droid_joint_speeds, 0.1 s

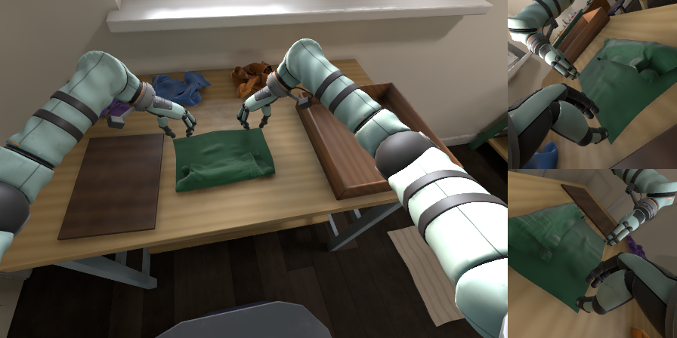R joints 71 34 -35 59 117 -94 -34, 629 -118 29, -1 2 -100, 3 100 2, 26, tips 13 20 105, 17 59 106, 3 59 105. L joints 72 31 -37 60 114 -91 -32, 626 80 30, 0 -3 -100, -3 100 -3, 26, tips 12 -20 104, 18 -59 106, 4 -59 106. Torso joints 152. Base. Camera 203 -16 488, 52 -14 -84, -18 -98 5

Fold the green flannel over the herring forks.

[-0.01, -0.02, 0.00, -0.05, -0.02, 0.02, -0.05, 0.67, 0.000, 0.000, 0.000, 0.000, 0.000, 0.000, 0.000, 0.000, 0.000, -0.03, -0.02, 0.00, -0.01, -0.03, 0.03, -0.03, 0.67, 0.000, 0.000, 0.000, 0.000, 0.000, 0.000, 0.000, 0.000, 0.000, 0.000, 0.000, 0.000, 0.00]
